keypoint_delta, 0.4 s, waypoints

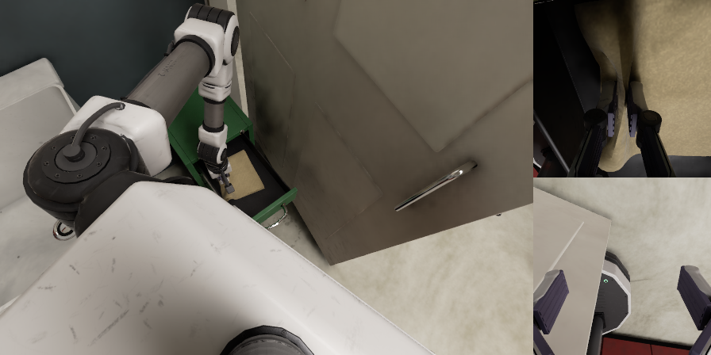R 502 658 203, 0 100 0, 80 0 -60, 96. L -159 886 359, -1 100 0, 91 1 42, 9. Camera 1421, 0 92 38, 100 0 0

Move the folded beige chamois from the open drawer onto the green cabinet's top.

R500500500500500500500500500 L498498500497500497505500501
